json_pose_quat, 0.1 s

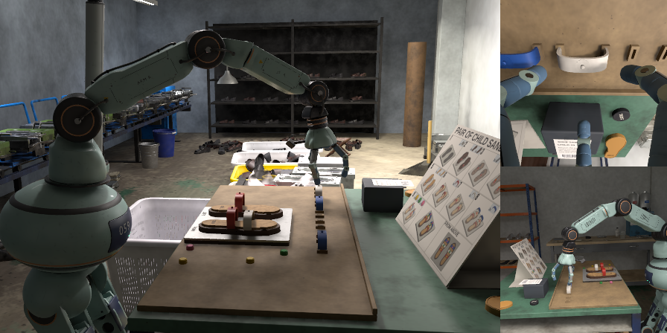R 633 266 950, 17 0 -99, 47 88 9, 92, tips 0 -54 146, 47 27 146, -46 27 147. Base. Camera 593 -1249 1299, -12 97 -21, 99 12 -1
{"arm": {"position": [0.633, 0.266, 0.950], "rotation": [0.082, 0.247, 0.965, 0.023], "gripper": 0.092, "thumb": [0.000, -0.054, 0.146], "index": [0.047, 0.027, 0.146], "middle": [-0.046, 0.027, 0.147]}, "base": [0.000, 0.000, 0.000]}

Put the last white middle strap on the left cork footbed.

{"arm": {"position": [0.633, 0.265, 0.945], "rotation": [0.083, 0.247, 0.965, 0.025], "thumb": [0.000, -0.055, 0.146], "index": [0.047, 0.026, 0.146]}}
